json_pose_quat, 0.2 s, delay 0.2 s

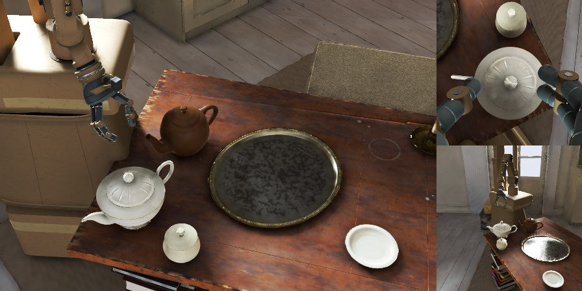R 231 -282 725, 44 -35 -83, -58 -82 4, 47, tips 0 -31 122, 10 30 123, -10 30 123. Camera 482 -1122 1543, -3 70 -71, 100 6 1
{"arm": {"position": [0.231, -0.282, 0.725], "rotation": [0.106, 0.913, -0.283, 0.273], "gripper": 0.047, "thumb": [0.000, -0.031, 0.122], "index": [0.010, 0.030, 0.123], "middle": [-0.010, 0.030, 0.123]}}

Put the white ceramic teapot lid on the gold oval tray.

{"arm": {"position": [0.231, -0.282, 0.686], "rotation": [0.105, 0.913, -0.283, 0.273], "index": [0.010, 0.030, 0.124], "middle": [-0.010, 0.030, 0.124]}}
